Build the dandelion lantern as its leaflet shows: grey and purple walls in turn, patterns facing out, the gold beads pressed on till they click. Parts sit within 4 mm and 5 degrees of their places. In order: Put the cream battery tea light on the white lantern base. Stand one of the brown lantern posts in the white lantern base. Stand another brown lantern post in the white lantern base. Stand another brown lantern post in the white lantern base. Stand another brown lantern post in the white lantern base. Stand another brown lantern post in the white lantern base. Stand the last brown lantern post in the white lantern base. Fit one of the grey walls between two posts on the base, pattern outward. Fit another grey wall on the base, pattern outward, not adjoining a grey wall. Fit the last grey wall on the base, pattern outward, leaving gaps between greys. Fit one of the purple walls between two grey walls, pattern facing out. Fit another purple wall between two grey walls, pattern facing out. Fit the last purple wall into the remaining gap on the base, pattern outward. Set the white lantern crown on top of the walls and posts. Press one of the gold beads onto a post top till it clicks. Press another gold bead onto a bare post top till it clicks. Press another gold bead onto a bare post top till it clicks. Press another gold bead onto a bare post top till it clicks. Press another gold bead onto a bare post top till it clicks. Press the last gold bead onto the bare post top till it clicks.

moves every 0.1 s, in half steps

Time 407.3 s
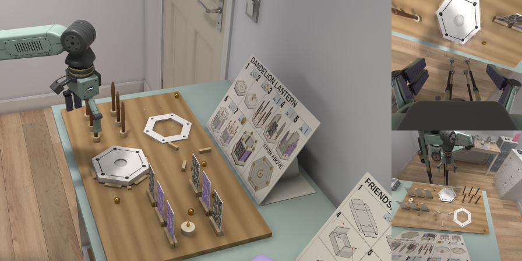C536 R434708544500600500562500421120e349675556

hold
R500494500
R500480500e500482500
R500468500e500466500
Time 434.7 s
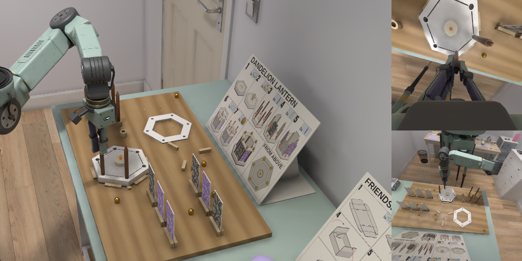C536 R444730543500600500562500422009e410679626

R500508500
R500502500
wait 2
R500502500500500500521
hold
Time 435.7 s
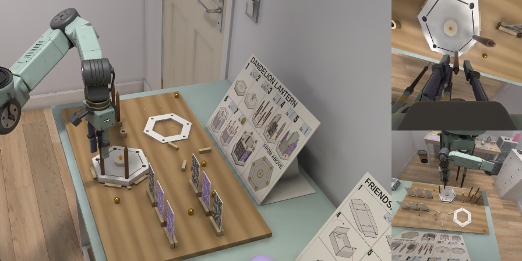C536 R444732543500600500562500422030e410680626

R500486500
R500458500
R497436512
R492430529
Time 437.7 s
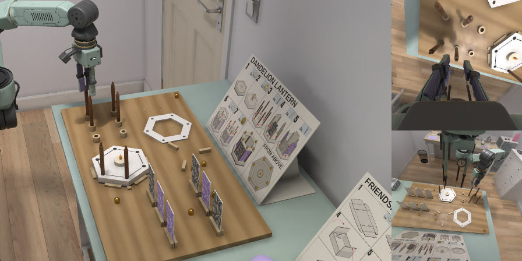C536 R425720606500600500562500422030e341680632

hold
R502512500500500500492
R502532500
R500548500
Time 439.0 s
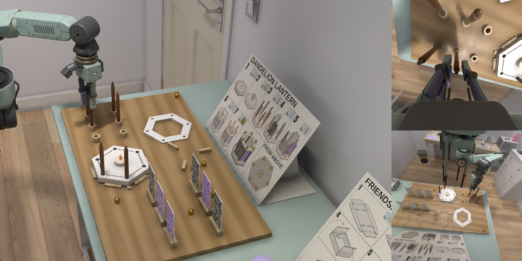C536 R426733606500600500562500422022e341687634

hold
hold
hold
hold
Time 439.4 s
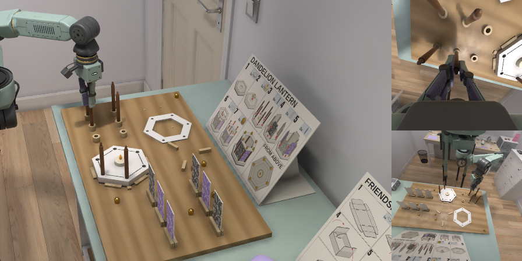C536 R426733606500600500562500422009e341687634

R500500500500500500497
R500500500500500500497
R500488500
R500468500
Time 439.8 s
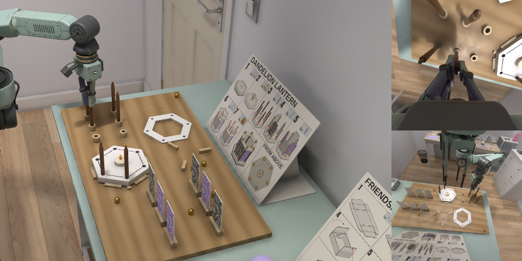C536 R426731606500600500562500422009e341686634

R509452491
R523444475e533456496
R542450453e559446497
R559466435e581446498
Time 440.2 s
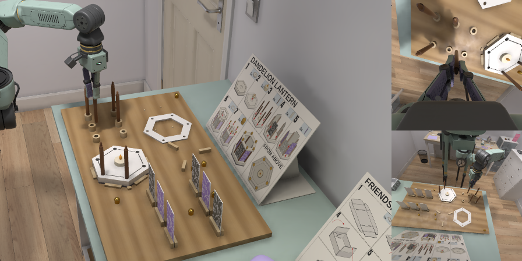C536 R432720599500600500562500422009e348678633

R568480426
R572488422e609474502
R572494422e617492503
R570498422e621506499
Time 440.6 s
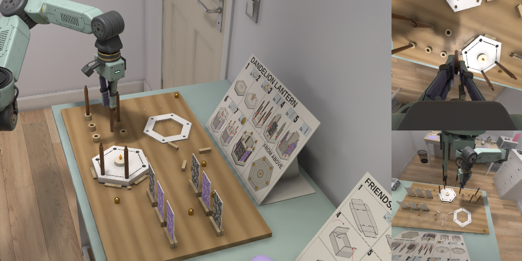C536 R448718582499600500562500422009e372671633

R570500422e620510491
R572502422e614502478
R572504422e616512472
R570508422e611514466
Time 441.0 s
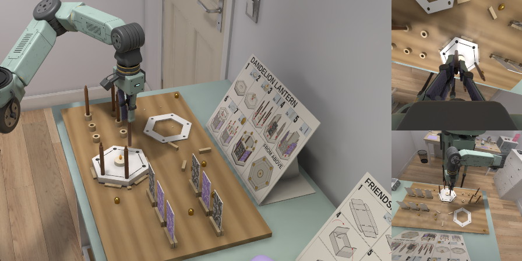C536 R463718564499600500562500422009e398672629

R565518430
R551526444
R533528464
R514528486
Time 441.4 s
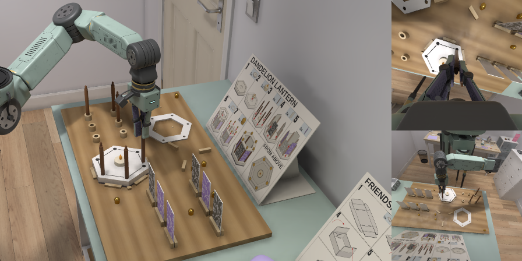C536 R473724554499600500562500422009e414673621

R502522498
R500510502
R500502502
hold
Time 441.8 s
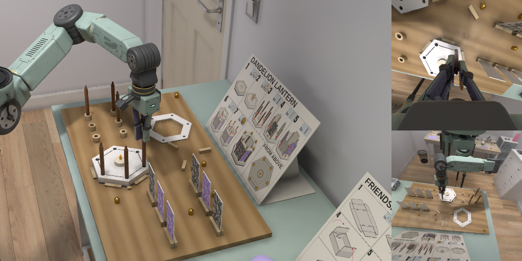C536 R473726554500600500562500422009e414675622

hold
hold
R500504500
R500508500
R500510502
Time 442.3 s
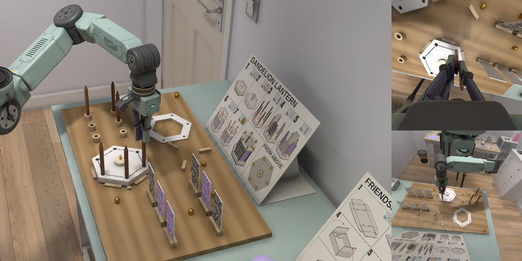C536 R473727554500600500562500422009e414675622

R500510502
R500514500
R500518500
R500520500
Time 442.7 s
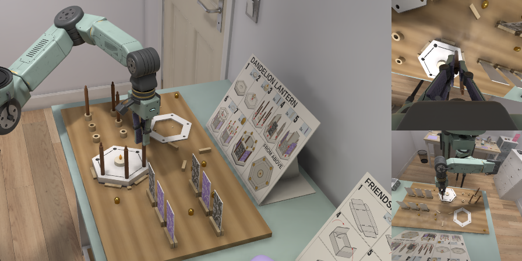C536 R473729554500600500562500422009e414676623

R500516500
hold
hold
R500502500500500500521
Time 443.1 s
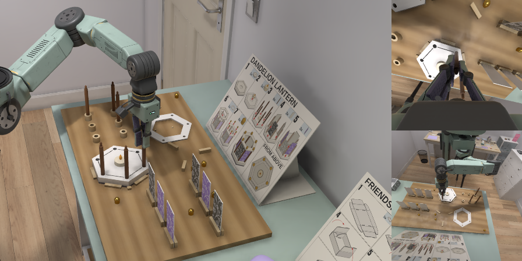C536 R473732554500600500562500422009e414677623

hold
hold
hold
hold
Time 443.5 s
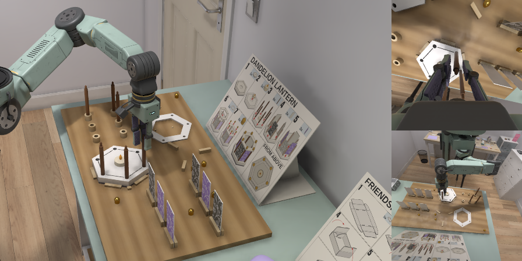C536 R473732554500600500562500422030e414677623

hold
R500496500
R500472500
R500446502
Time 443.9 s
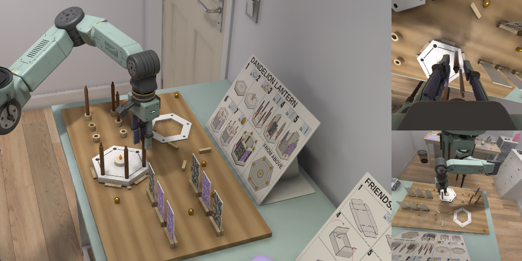C536 R473730554500600500562500422030e414676623

R492432517
R483432540
R472450565
R463474584
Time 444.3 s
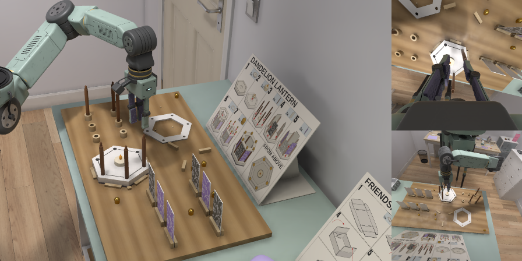C536 R470717560500600500562500422030e406673625

R458490592
R458494593
R458498593e422520530
R460502596e422522526
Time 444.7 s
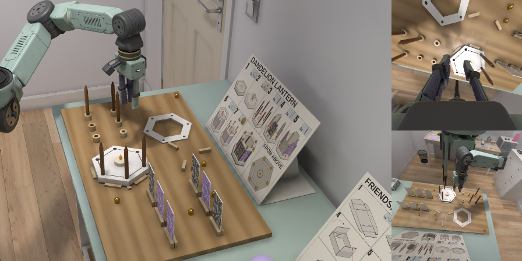C536 R460714583501600499562499422030e389678634

R460504594e423520521
R458508592e414500509
R459512590e419498504
R461516586e431514505
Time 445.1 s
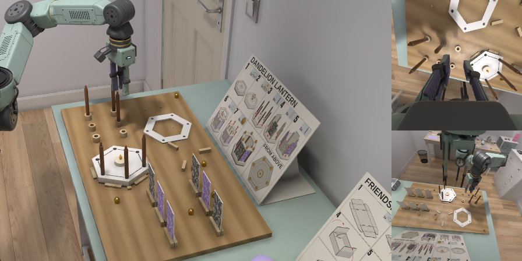C536 R451716603500600499562499422030e371680637

R471524569e445508501
R483526542e461488493
R492514519e479486493
hold
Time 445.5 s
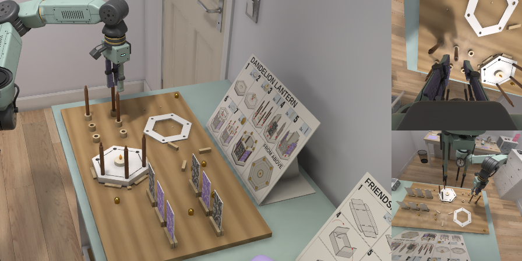C536 R446720614500600499562500422030e361680636

R500500500
hold
R500504500500500500492
R500522500
R502542500
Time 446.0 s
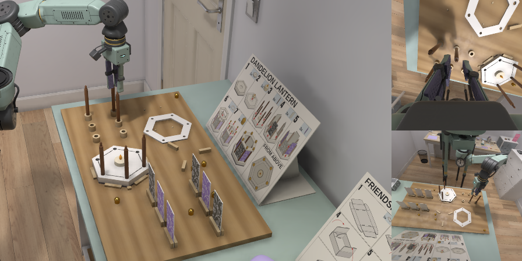C536 R446721614500600500562500422026e361681637

R502550500
R500546500
R498532500
R500520500
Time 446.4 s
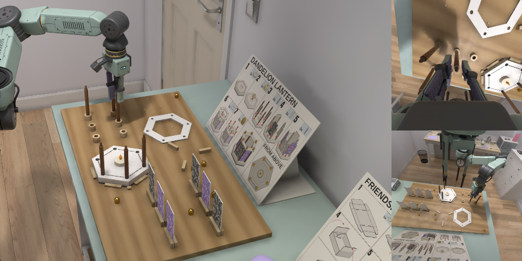C536 R446732614500600500562500422022e360686638

hold
hold
hold
R500500500
R500500500500500500485
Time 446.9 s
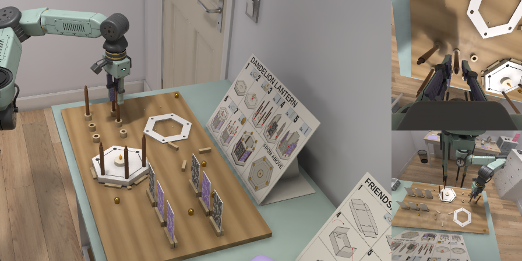C536 R447733614500600500562500422022e360686638

hold
hold
hold
hold
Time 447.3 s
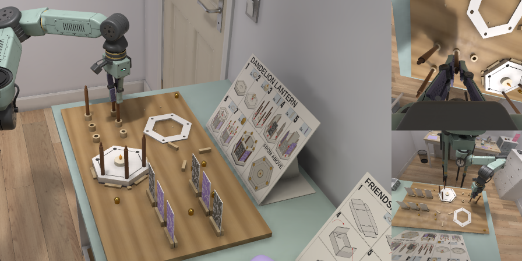C536 R447733614500600500562500422010e360686638

hold
R500500500500500500497
R500500500500500500497
R500498500
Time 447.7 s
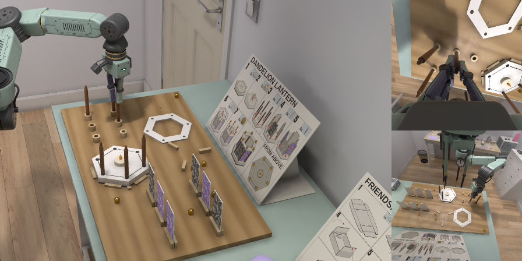C536 R447733614500600500562500422009e360686638

R500480500
R500462496
R497454479
R493456457
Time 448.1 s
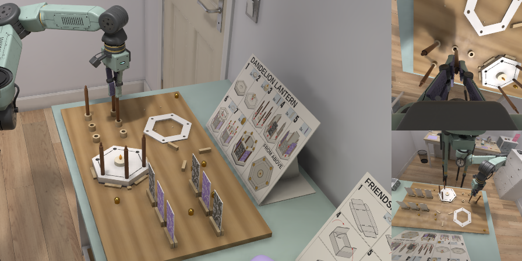C536 R446725611500600500562500422009e361683637

R489468430
R485484411
R484492401e520466488
R484494401
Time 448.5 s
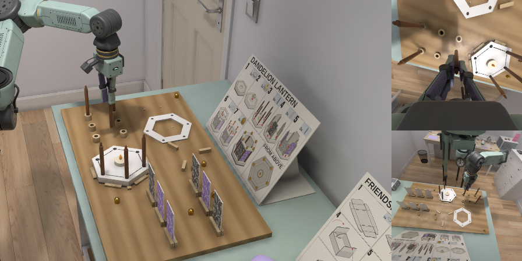C536 R443721592500600500562500422009e364676635

R482496401
R482500401e545490496
R484502401e563500498
R486504403e573504497
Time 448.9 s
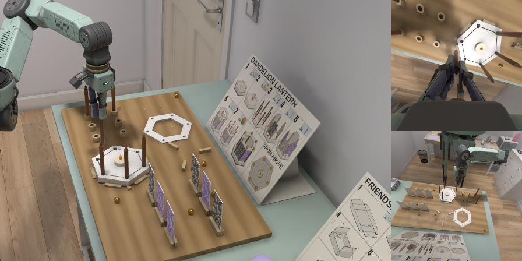C536 R439721570500600501562500422009e374672633

R488508422e569510497
R489514440e553508495
R494520469
R497522490
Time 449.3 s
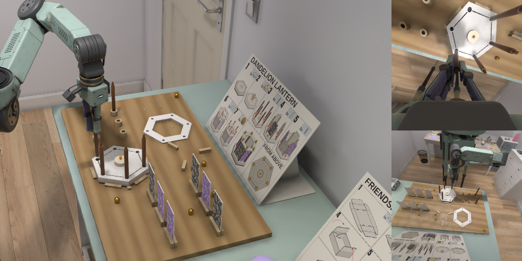C536 R437724560500600500562500422009e385673633

R500514500
hold
hold
hold
R500508500
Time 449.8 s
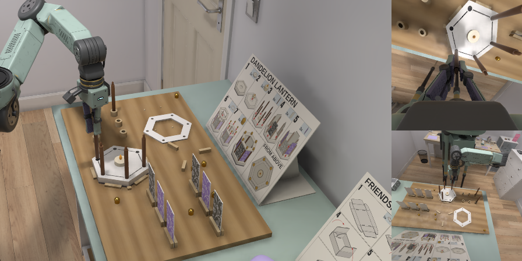C536 R437726560500600500562500422009e385674633

R500516500
R500520498
R502520500
R500520500
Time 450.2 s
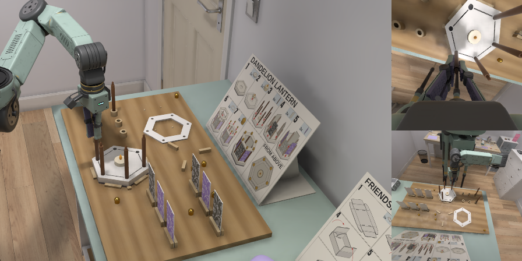C536 R437730560500600500562500422009e385675633

R500516500
R500508500
hold
hold
R500502500500500500521
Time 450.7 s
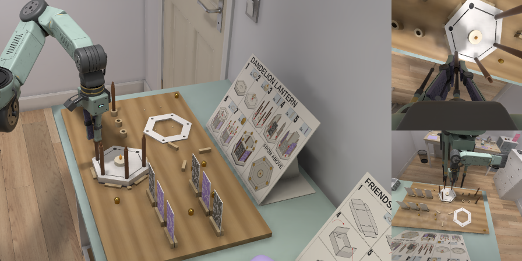C536 R437732560500600500562500422009e386676634

hold
hold
hold
hold
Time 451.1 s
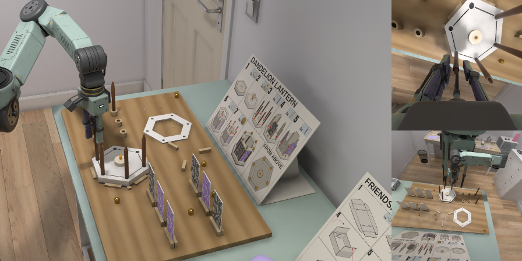C536 R437732560500600500562500422030e386676634

hold
R500486500
R500460500
R497438510
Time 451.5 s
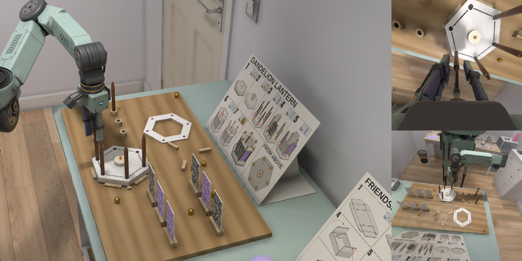C536 R437728560500600500562500422030e385675633

R493428527500498500500
R485442553500496500500
R478464578502494502500
R472482593502492502500e417534518
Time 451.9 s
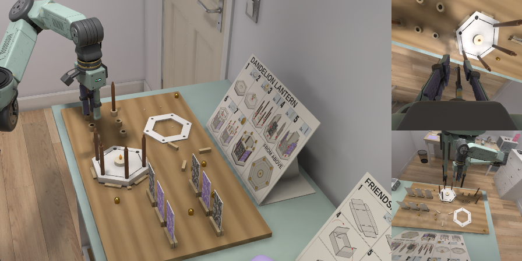C536 R434716570500600500564500423030e375676635

R471492599500492500500e400524508
R472496597500492500500e394506495
R472500597502492500500e396490481
R472504597502492500500e410496479
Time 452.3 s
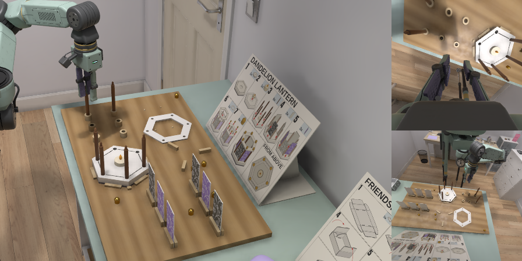C536 R429714589500600499568499427030e353679635

R471506599502492500500e417492473
R472510597502492500500e430504479
R472514595502492500500e440504478
R478522582502494500500e450496478
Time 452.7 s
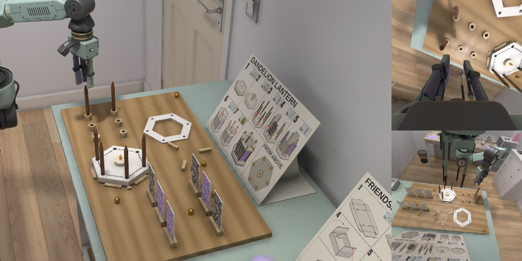C536 R422716613500600499573499432030e337680630

R483526558502494500500e468502486
R490520533e485506494
R496512514
hold
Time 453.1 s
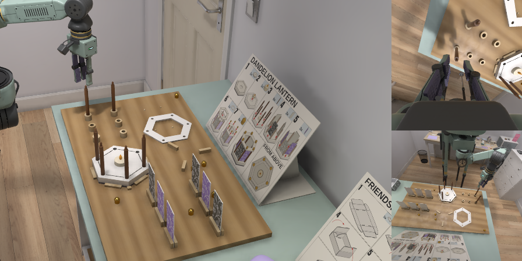C536 R420720621500600500575500434030e332681628

hold
hold
R502520500500500500492
R502542500
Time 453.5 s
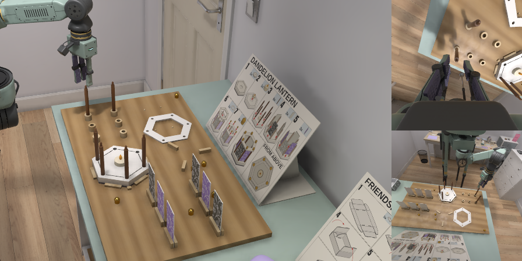C536 R420722621500600500575500434030e332682628

R500550500
R500546500
R500534498
R500520500
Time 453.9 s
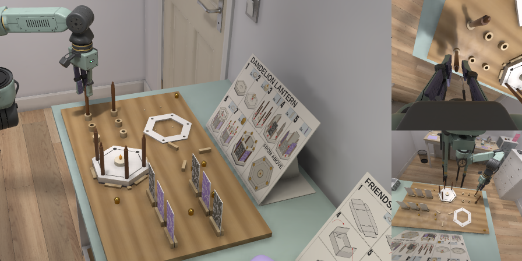C536 R420732621500600500575500434022e331686630

R500508500
hold
hold
R500500500500500500485
hold
